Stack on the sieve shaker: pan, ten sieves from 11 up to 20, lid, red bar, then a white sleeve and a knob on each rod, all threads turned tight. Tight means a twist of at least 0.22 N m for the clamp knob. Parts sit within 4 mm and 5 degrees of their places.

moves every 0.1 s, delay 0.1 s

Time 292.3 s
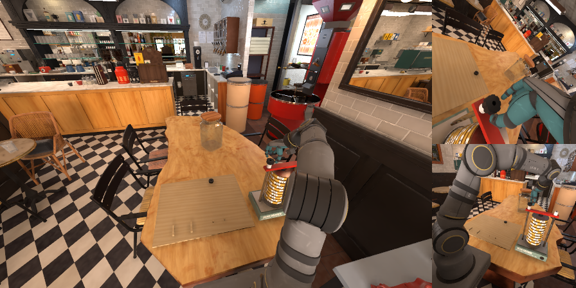C534 R561608382500600500443500582024t511514605i513564606m505537562e542559293

R481500491
R484500496t504503500
R490500499t505505500
hold
Rt504506500
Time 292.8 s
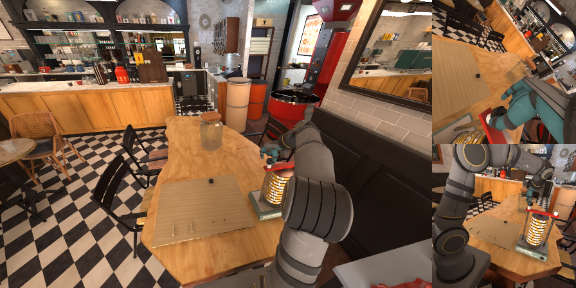C534 R556608380500600500443500582027t512511605i513564606m505537562e540557289

Rt503507500
Rt502507499
R503500496t500506499
R510500486
R516500485t498502500
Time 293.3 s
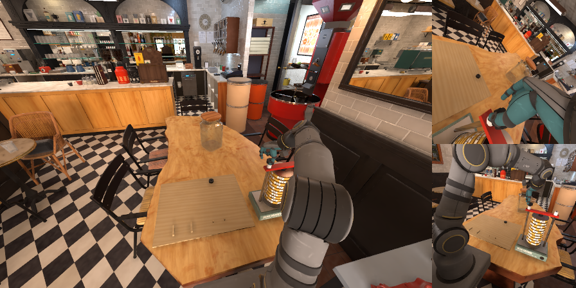C534 R556608379500600500443500582020t516517604i513564606m505537562e540557288

R516499496t498499500
R516500507t498497501
R519500511t498497500
R515500512
R503500518i499497499
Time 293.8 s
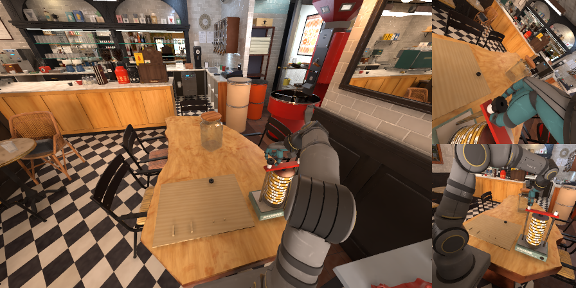C534 R562608378500600500443500582023t513516605i513566606m505537562e541557290

R491500516t500499500
R485500505
R484499494
R481499490i500501500
R485500488t503502500
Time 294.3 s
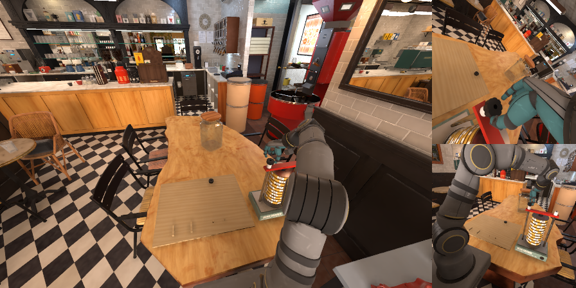C534 R559608381500600500443500582025t510512604i512563605m505537562e540558291

R497500483t504504500
R509500485t504505500
R515500496t501502500
R516500507
R518500510
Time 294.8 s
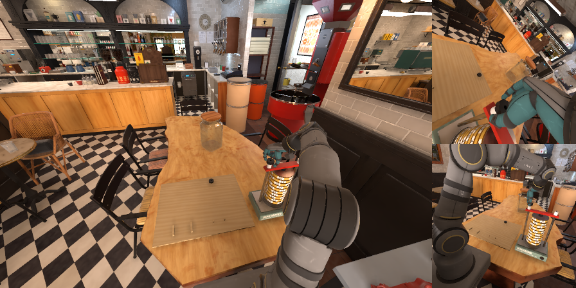C534 R560608376500600500443500582023t514515604i513565605m505537562e540557289

R515500512
R503500518t499499500i499497500
R491500516i500496500
R485500506
R484500494i500500501
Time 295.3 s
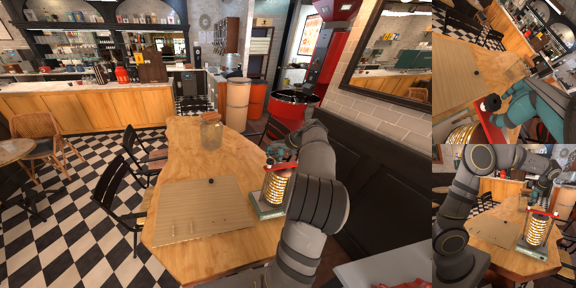C534 R562608382500600500443500582023t513514604i512564605m505537562e542559293

R482499490t501501500
R486500488t504502500
R497500482t505504500i500500499
R509500485t504505500
R515500496
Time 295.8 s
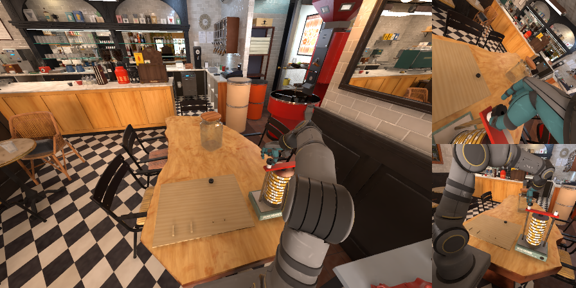C534 R557608378500600500443500582025t512513604i513564606m505537562e540557288

R516500507t499500500
R518500510i500499500
R515500512
R503500518
R491500517i500496500
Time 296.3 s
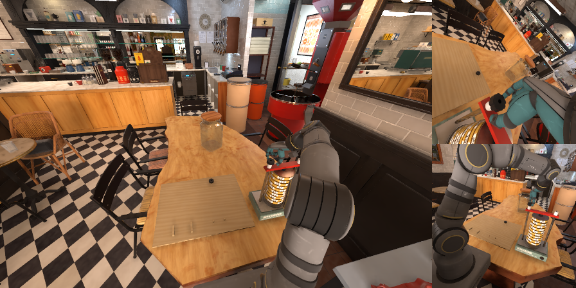C534 R564608379500600500443500582024t513515604i513566605m505537562e542559292

R485500506
R484500494i500499500
R482499490i500501500
R486500488t504502500i500501500
R497500482t505504500
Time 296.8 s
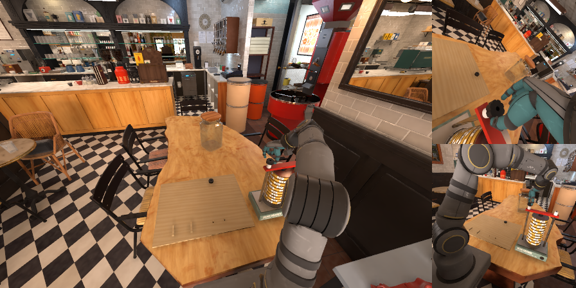C534 R558608380500600500443500582027t509511604i513564605m505537562e540557290

R508500484t505505500
R515499496t502503500
R516500507t499500500
R519500511
R515500513
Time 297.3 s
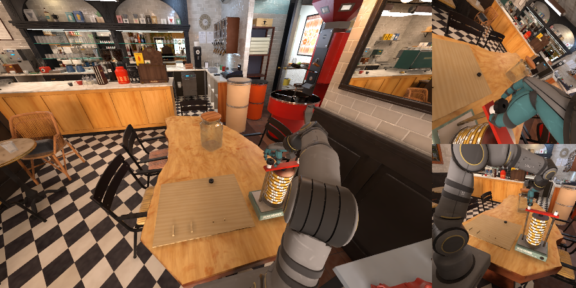C534 R560608377500600500443500582023t514515604i514565605m505537562e541557289

R503500518i499497500
R491500516i499496500
R485500505i500499500
R484500494
R481500491
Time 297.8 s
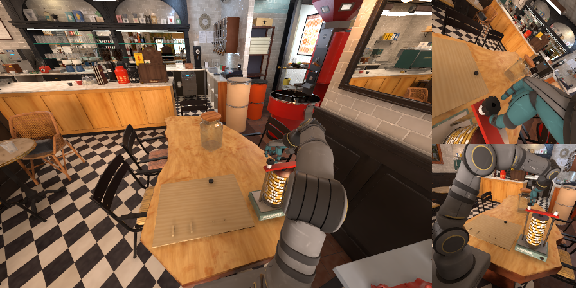C534 R561608382500600500443500582025t511512604i513564605m505537562e541558292

R486500489t502503500
R497500483t504505500
R508499484
R515500495t502502500
R516500507t499500500
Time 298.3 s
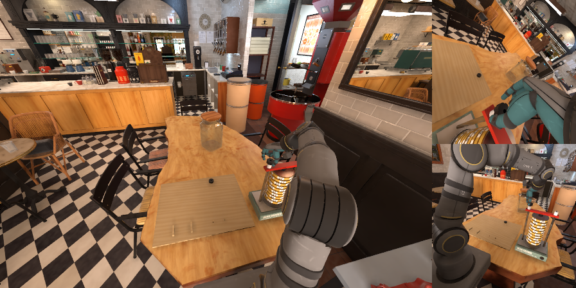C534 R559608376500600500443500582023t513515604i513564605m505537562e540556287

R519501511t499499500
R515500513
R503500518i499497500
R491500516i499496500
R485500505i500499500
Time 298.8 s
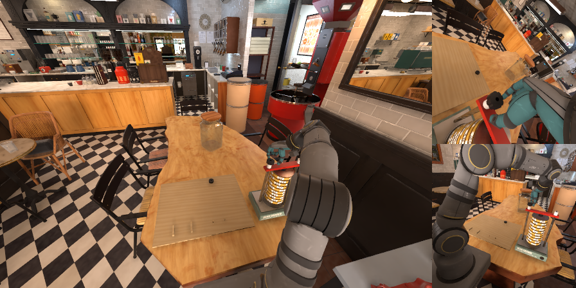C534 R563608381500600500443500582023t513515604i513564605m505537562e542559294

R484499493
R481499490
R483500491t503503500
R492500491t504504500
R503500493t505506500
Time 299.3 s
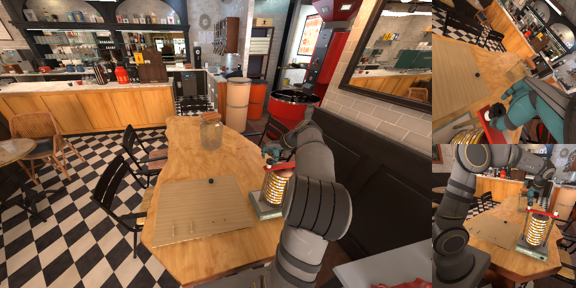C534 R556608379500600500443500582027t511511605i513564605m505537562e539557289

R513500499t502503500
R514500504t500501500
R509500505t499499500
hold
hold
